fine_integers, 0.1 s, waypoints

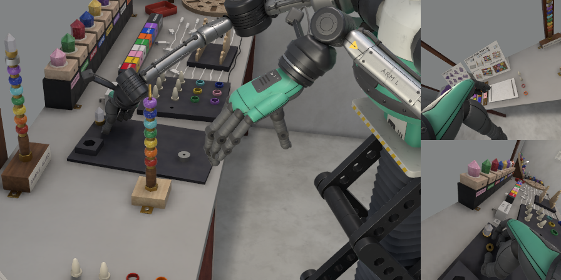R 595 -404 824, 34 -8 -94, -23 -97 0, 19, tips 17 23 107, 17 70 108, 7 44 74, -10 41 65, -21 39 59. L 432 250 1174, 0 0 -100, -100 0 0, 96, tips 15 12 123, 21 -106 124, 4 -106 125, -13 -107 122, -28 -104 102. Base. Camera 712 1075 1751, -21 -81 -55, -97 23 4
59461,-40369,82439,30332,-3486,5489,1868,1690,2297,10694,1693,6973,10782,659,4359,7388,-984,4070,6537,-2121,3894,5925,43208,25008,117418,22210,-22200,-24,9600,1509,1201,12308,2107,-10572,12421,399,-10627,12528,-1252,-10685,12157,-2815,-10442,10219,0,0,0

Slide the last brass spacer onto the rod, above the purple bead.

59380,-40636,81270,30322,-3413,5514,1290,1770,2699,10690,1693,6473,10782,661,4346,7322,-988,4073,6512,-2087,3907,5893,43274,24924,117339,22218,-22206,-11,9600,1509,1201,12308,2107,-10572,12421,399,-10627,12528,-1252,-10684,12157,-2815,-10442,10219,0,-3,1
